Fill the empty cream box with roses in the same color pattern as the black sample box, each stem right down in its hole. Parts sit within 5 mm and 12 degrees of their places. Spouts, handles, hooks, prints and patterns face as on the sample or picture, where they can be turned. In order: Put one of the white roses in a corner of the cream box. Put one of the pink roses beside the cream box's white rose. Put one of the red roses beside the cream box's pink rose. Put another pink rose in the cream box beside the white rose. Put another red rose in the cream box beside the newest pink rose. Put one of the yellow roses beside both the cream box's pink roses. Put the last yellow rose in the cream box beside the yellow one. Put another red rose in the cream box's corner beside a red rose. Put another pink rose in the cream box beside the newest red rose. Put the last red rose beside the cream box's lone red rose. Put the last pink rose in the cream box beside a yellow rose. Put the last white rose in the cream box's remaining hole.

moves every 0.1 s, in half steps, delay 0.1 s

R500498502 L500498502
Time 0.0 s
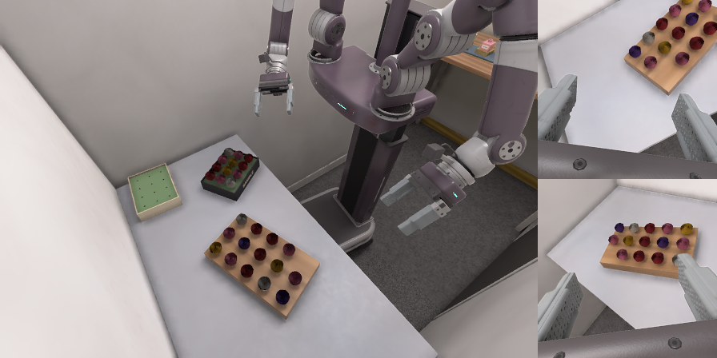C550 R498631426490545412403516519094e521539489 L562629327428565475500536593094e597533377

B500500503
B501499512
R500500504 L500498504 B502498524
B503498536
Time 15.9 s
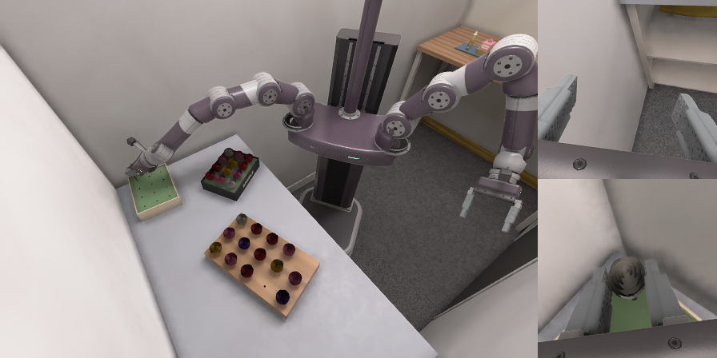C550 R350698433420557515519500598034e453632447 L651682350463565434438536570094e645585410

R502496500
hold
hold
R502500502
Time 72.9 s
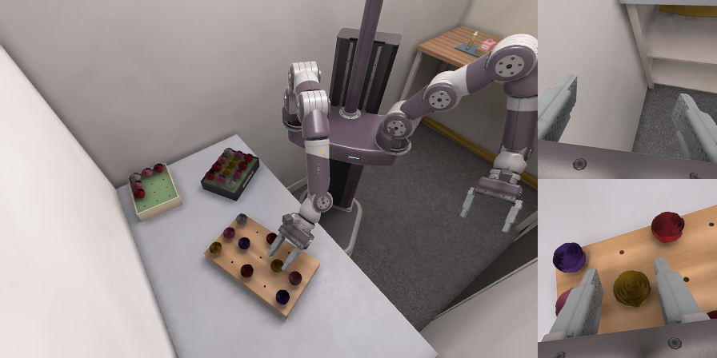C550 R495701333442558443430500572051e527617414 L652682350463565434438536570094e645585410

R498534504500500500497
R500526502
R500518504500500500497
R500508504
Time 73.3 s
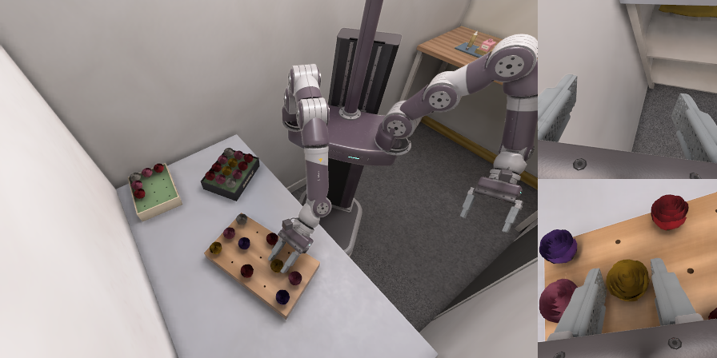C550 R495707333442558443430500571043e527622412 L651682349463565434438536570094e645585410

R498502502500500500497
hold
R498498502500500500497
hold
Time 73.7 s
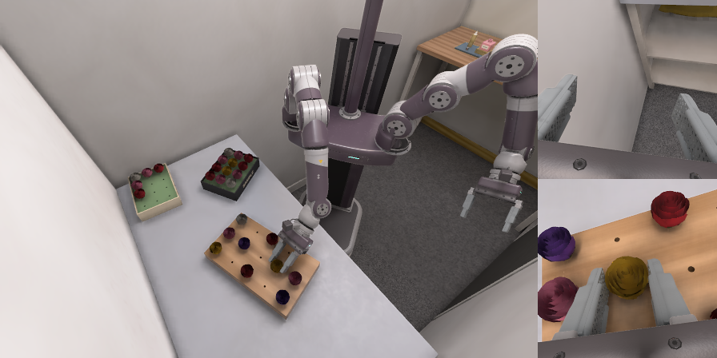C550 R495708333442558443430499571040e527623412 L651682350463565434438536570094e645585410

hold
R500480502498500500497
R500458504
R494436506
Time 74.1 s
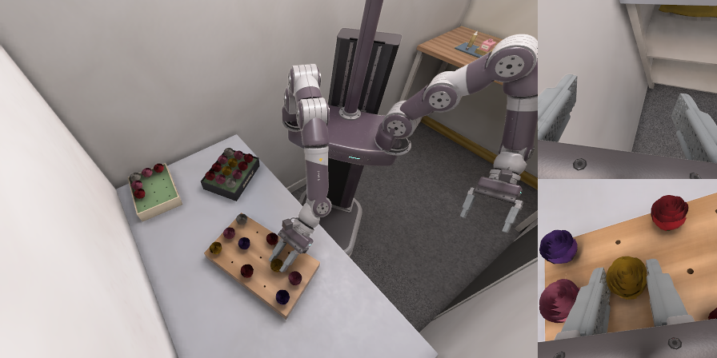C550 R495705333442558443430500571037e527622413 L651682349463565434438536570094e645585410

R484424514500502498497
R458430530500506500500
R432442548500508500500
R416458560500512500500
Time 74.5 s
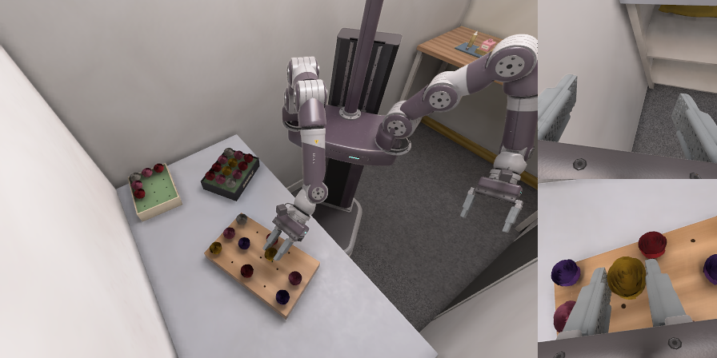C550 R489691337440558444432500573036e524611418 L652682350463565434438536570094e645585410

R410472566502516500497
R408482568502518500500
R408486568500520500500
R408490570500522500500
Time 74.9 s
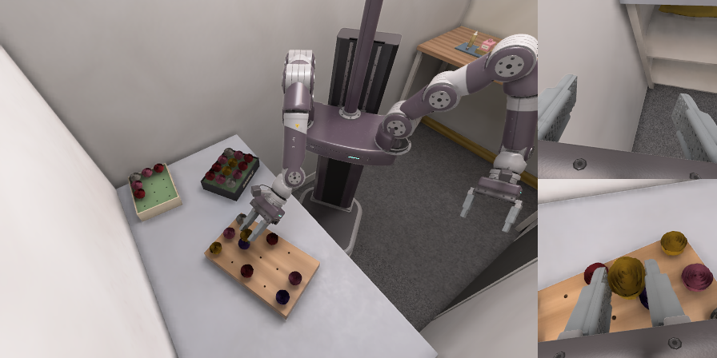C550 R470686351435558451440500580035e516603427 L651682350463565434438536570094e645585410

R406492570500522500500
R406492570500524502500
R406494570500524502500
R406496570500526500500
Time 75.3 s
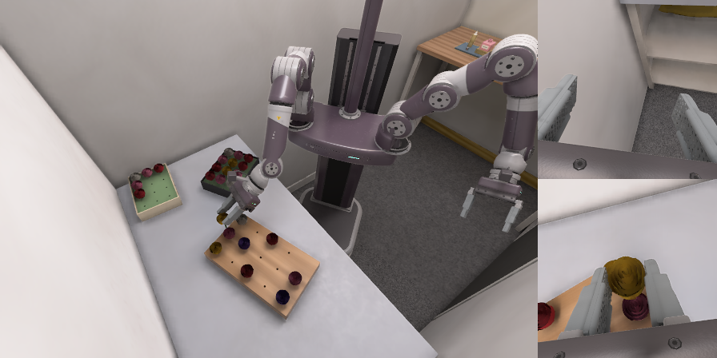C550 R451684366428558462454500589034e509601432 L651682350463565434438536570094e645585410

R406498570500526500500
R408498570502526500500
R408498570500526500500
R406500568500526502500
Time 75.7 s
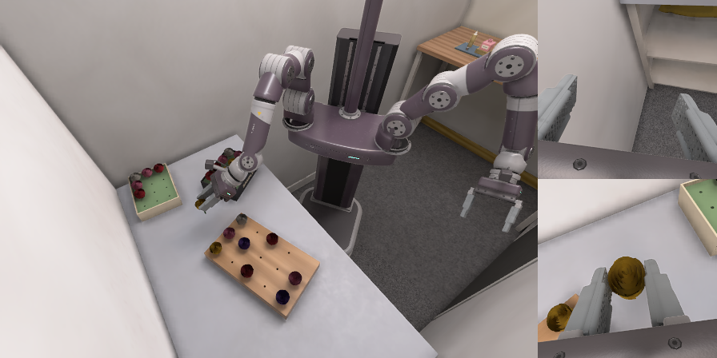C550 R431684380423559476470500596034e501600436 L651682350463565434438536570094e645585410

R406502568500526502500
R408502570500526500500
R408500570500524500500
R408502570500524502500
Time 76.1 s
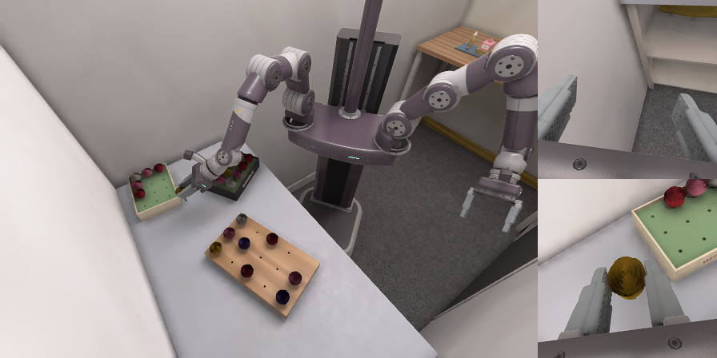C550 R412684395420559490488500599034e492602438 L651682350463565434438536570094e645585410

R408504568500522502500
R410506568500522500500
R410508568500520500500
R410512568500518502500
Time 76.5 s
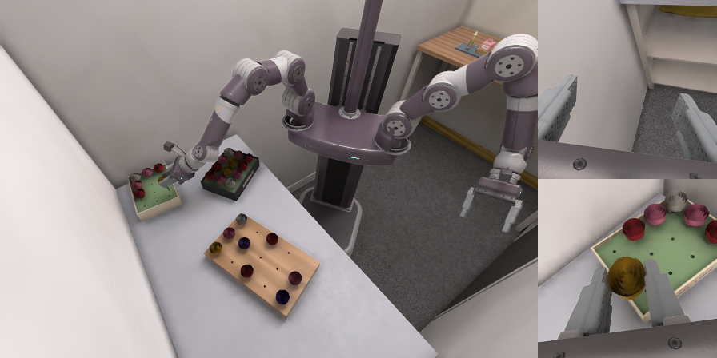C550 R392685409419559504505500600034e482606440 L651682350463565434438536570094e645585410

R412514566500516502500
R418518562500514502500
R428524554500512502500
R444532542500508500500
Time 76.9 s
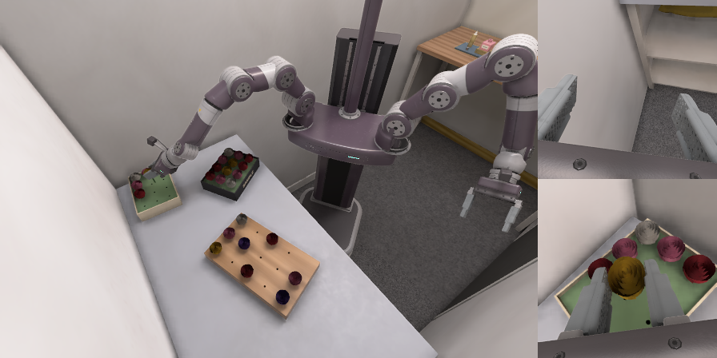C550 R374689422420558513516500599034e470612442 L651682350463565434438536570094e645585410

R460534532500506500500
R478530520500504502500
R490526508
R498514504
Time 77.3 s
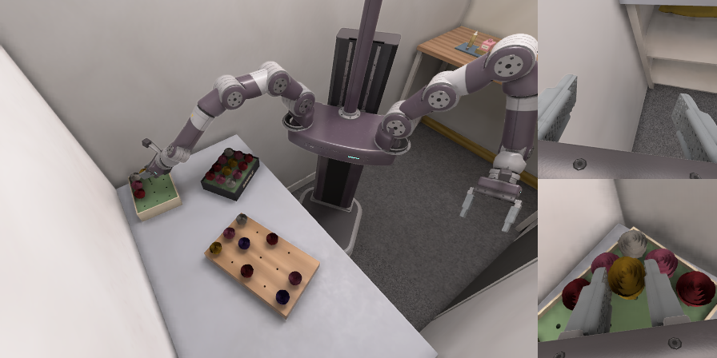C550 R367696428420558516520500598034e463620444 L651682350463565434438536570094e645585410

hold
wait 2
R500498500
hold
R500500502
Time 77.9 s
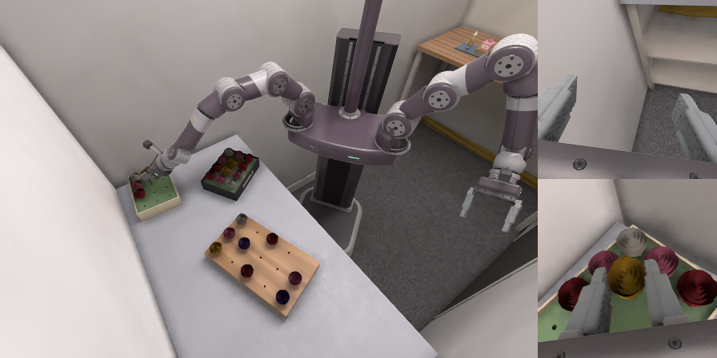C550 R367698428420558516520500598034e462622444 L651682350463565434438536570094e645585410

R500504502
R500508500
R500510500
R502512502
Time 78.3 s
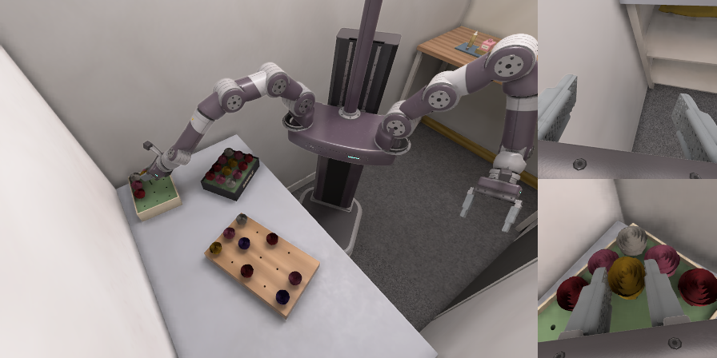C550 R367699428420558516520500598034e462623443 L651682350463565434438536570094e645585410

R502512502
R500510502
R500508502
R500508502
